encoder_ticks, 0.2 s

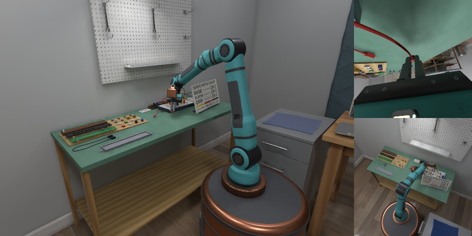R joints 6 10 111 33 90 -139, 615 60 808, -38 59 -72, -84 -54 0, 10. Base. Camera -418 1000 1252, 68 -65 -34, -70 -72 -2
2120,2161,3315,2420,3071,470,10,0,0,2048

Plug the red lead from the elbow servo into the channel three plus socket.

2139,2157,3290,2419,3073,607,7,0,0,2048
